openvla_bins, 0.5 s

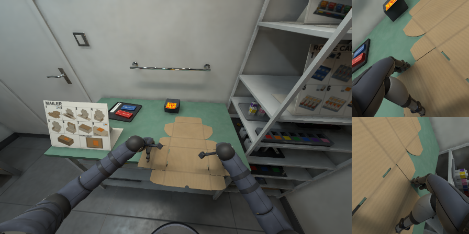R 268 231 674, 36 76 54, 9 -61 79, 96, tips 15 -12 123, 22 108 123, 4 106 125, -13 107 122, -28 104 102. L -151 207 703, 0 79 61, -9 61 -79, 96, tips 15 12 123, 21 -106 124, 3 -105 126, -13 -107 122, -28 -104 102. Base. Head 5 42. Camera 1442, 0 -75 -67

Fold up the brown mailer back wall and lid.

96 114 94 170 99 141 255 128 128 128 127 126 129 128 128 128 128 128 128 128 128 128 118 80 129 159 179 141 255 128 128 128 128 128 128 129 127 128 128 128 128 128 128 128 128 128 128 128 128
